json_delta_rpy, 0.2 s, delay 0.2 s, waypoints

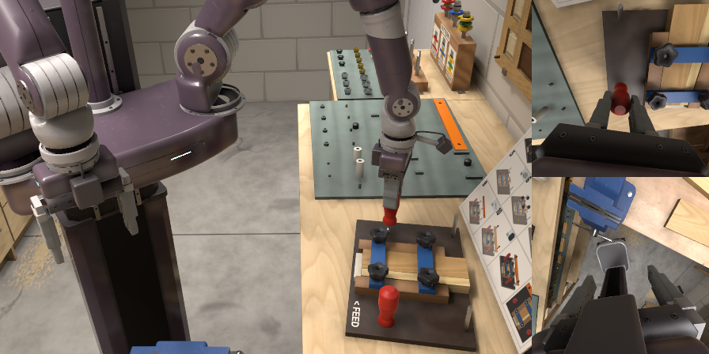R 321 -138 1162, 0 0 -100, 0 -100 0, 94. L 297 464 963, 0 0 -100, 56 -83 -1, 33. Base. Camera 957 -245 1630, -72 44 -54, 55 84 -4

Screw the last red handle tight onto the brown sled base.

{"right": {"position": {"x": -0.8, "y": 0.2, "z": 0.2}, "rotation": {"roll": 0.1, "pitch": -0.1, "yaw": 0.0}}, "left": {"position": {"x": 0.2, "y": -0.6, "z": -2.4}, "grip": 0.24}, "base": {"forward": 0.5, "left": -0.2, "turn_left": 0.0}}
